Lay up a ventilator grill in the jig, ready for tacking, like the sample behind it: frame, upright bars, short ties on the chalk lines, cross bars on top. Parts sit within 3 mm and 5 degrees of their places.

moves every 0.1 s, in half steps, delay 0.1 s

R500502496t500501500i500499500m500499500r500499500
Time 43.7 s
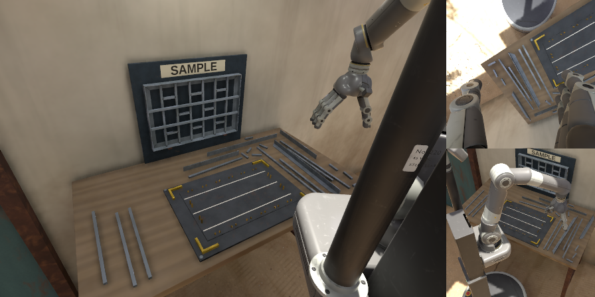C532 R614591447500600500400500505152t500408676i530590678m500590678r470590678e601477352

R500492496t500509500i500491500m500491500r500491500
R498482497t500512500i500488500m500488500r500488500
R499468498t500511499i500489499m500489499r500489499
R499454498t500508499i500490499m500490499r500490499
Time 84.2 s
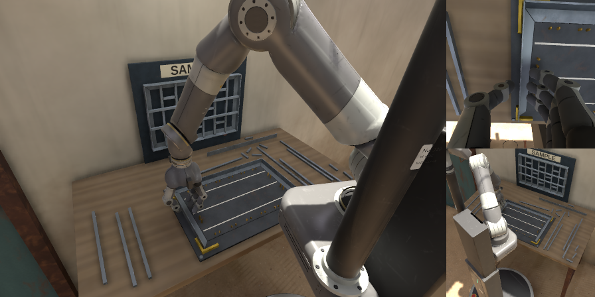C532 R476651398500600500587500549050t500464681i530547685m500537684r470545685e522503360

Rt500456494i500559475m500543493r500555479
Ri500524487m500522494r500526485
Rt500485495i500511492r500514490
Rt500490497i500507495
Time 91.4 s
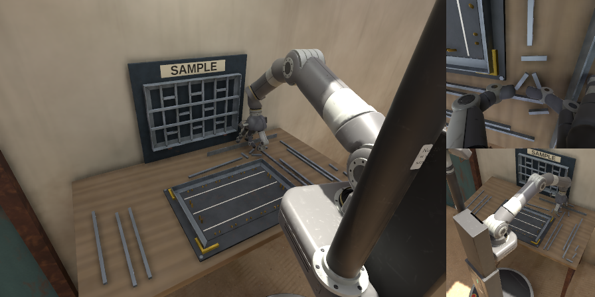C532 R551660506510598482451521584018t500478658i530625656m500520660r470623659e566543436

R504506495
R506502491
R506500487r500502498
R510500479
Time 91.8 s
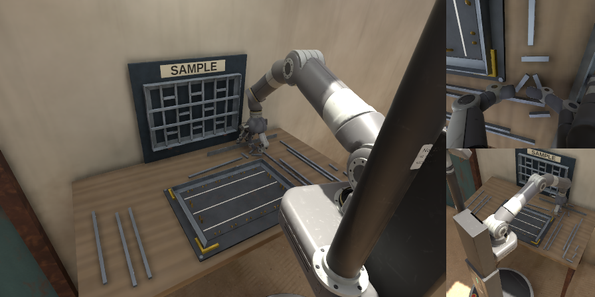C532 R552661505510598482451521584018t500478658i530625656m500520660r470624658e566542436

R514500474r500502498
R515500479
R510500486i500499501r500499500
R504496495
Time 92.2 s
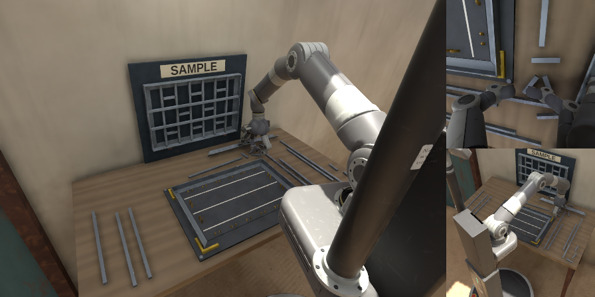C532 R554661500510598483450520584018t500478658i530625656m500520660r470625657e568536434

R500484500r500501498
R498464501r500499500
R498450501r500503497
R500464500500500500500r500503497
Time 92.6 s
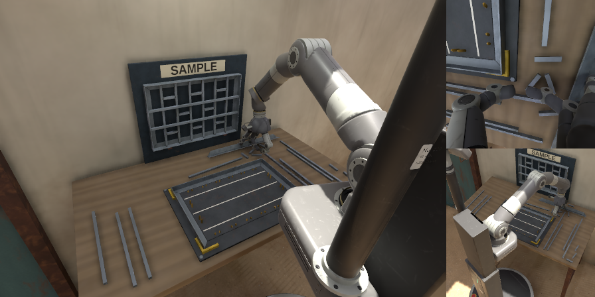C532 R554656500510598482451520585018t500478658i530624657m500520660r470619662e568532433

Rr500503498
hold
Rr500505496
R500498500r500505495
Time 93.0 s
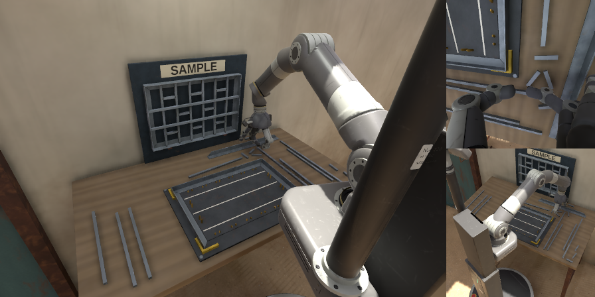C532 R554653500510598483450520585018t500478658i530624657m500520660r470620661e568531432

R500496500505500504500
R502492499512500507500r500503497
R503492498518500510500r500505496
R502496496522500512500
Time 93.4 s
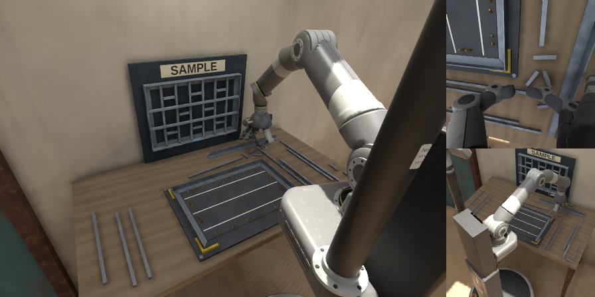C532 R554652500507599488450513585018t500478658i530624657m500520660r470621661e571525430

R501498497516500511500
R501498497512500507500r500501499
hold
hold
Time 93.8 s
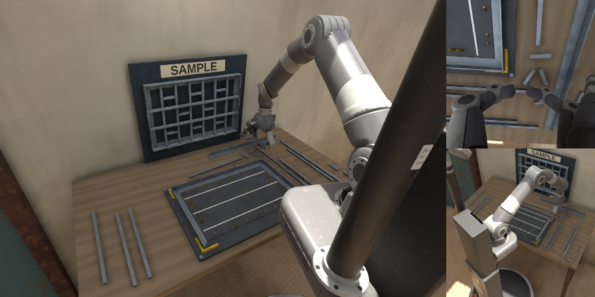C532 R554652500500600500449500586018t500478658i530624657m500520660r470625657e574519427

hold
hold
Rt500497503i500499501m500502503r500498502
Rt500483514i500491507m500517513r500490508
Rt500459521i500479515m500543520r500480514
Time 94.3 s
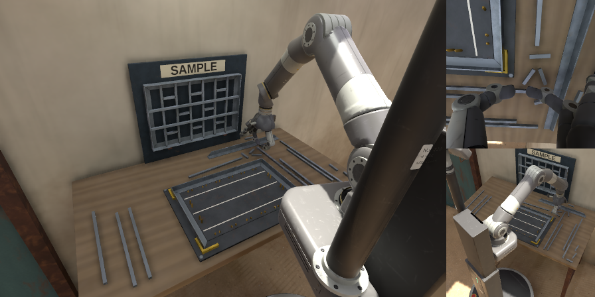C532 R554651500500600500449500586021t500477660i530624658m500521662r470624657e574519427

Rt500442517i500473517m500558516r500471518
Rt500447506i500474514m500553505r500475514
Rt500464498
Rt500481496i500492504m500515497
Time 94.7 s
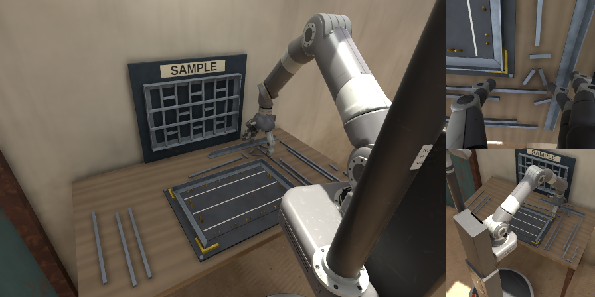C532 R554651500500600500449500586137t500421680i530595676m500582680r470596676e574519427

Rt500491497r500497501
hold
R498500504t500506499i500490500m500491500r500491500
R498500511501500502500t500510499i500488500m500488500r500488500
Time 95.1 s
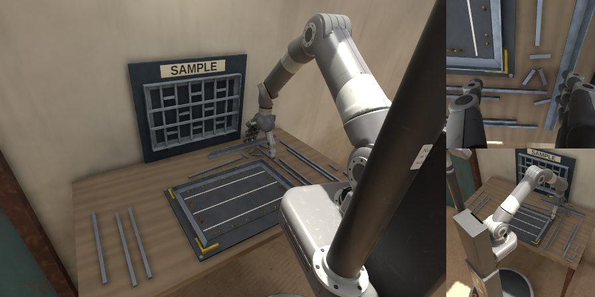C532 R554651500500600500449500586152t500409676i530591678m500591678r470590678e574519427

R492500522504500502500t500511500i500489500m500489500r500488500
R488500534505500504500t500509499i500490499m500490499r500489499
R487500542507500503500t500507500i500489500m500489500r500488500
R488502544507500503500t500507500i500489500m500489500r500488500
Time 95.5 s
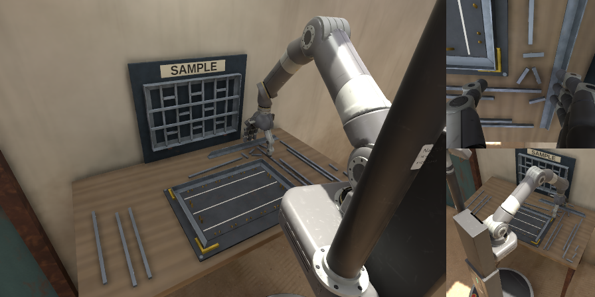C532 R552651506498600503449497586130t500422676i530575678m500575678r470574678e574523429

R485500543508500505500t500506500i500488500m500489500r500487500
R485500543508500505500t500507500i500489500m500489500r500488500
R485500543508500505500t500507499i500489500m500489500r500488500
R485502543507500503500t500508499i500488500m500489500r500488500
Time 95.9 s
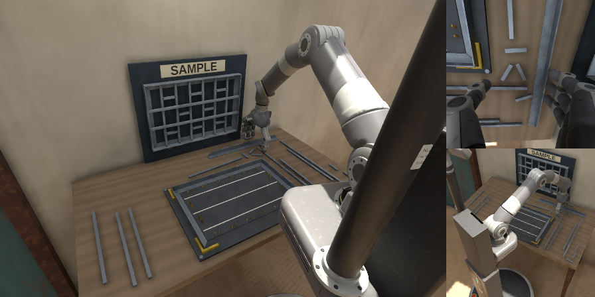C532 R549652516496600508450491586110t500429677i530561678m500562678r470560678e573528432

R487500542507500503500t500509499i500488500m500489500r500488500
R487502542506500506500t500510500i500488500m500488500r500488500
R486506540506500506500t500511500i500488500m500488500r500488500
R488510534507500503500t500511500i500488500m500488500r500488500
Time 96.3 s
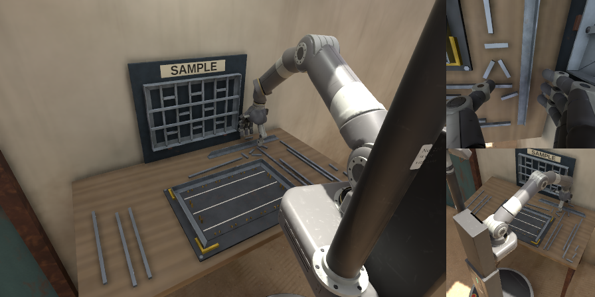C532 R546652526493599512450486585087t500438676i530547678m500548678r470546678e573535435

R492510524506500501500t500511500i500488500m500488500r500488500
R495508515504500502500t500511500i500488500m500488500r500488500
R498506508t500512500i500487500m500488500r500488500
Rt500512500i500487500m500487500r500488500
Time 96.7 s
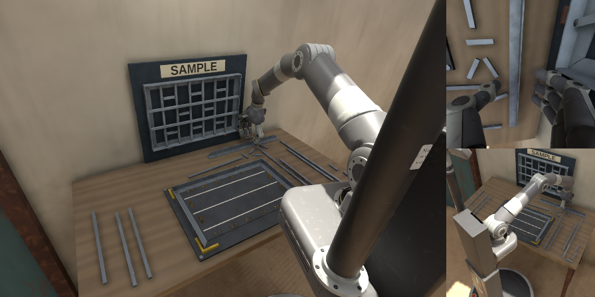C532 R544654530491599514450483585061t500450676i530533678m500535678r470532678e573539437

Rt500512500i500487500m500487500r500488500
R500500500t500512500i500493500m500488500r500495500
Rt500512500i500494500m500494500r500495500
Rt500512500i500496500m500495500r500497500
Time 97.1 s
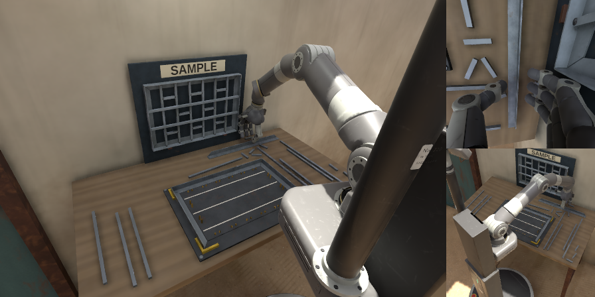C532 R544654531491598515450483585033t500464676i530521678m500520679r470520678e573539437

Rt500512500
Rt500512500r500498500
Rt500506498i500496499m500496499r500495499
Rt500505500i500500499m500500499r500499500
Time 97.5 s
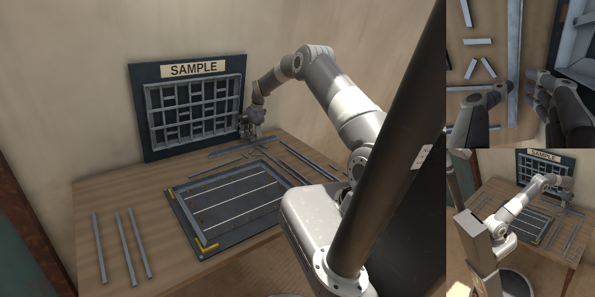C532 R544654531491598515450483585017t500477676i530517678m500517678r470518678e573539437

Rt500506498i500497499m500497499r500497499
Rt500512496i500494498m500494498r500494498
Rt500501500i500501500m500501500r500501500
Rt500498502i500503501m500503501r500503501
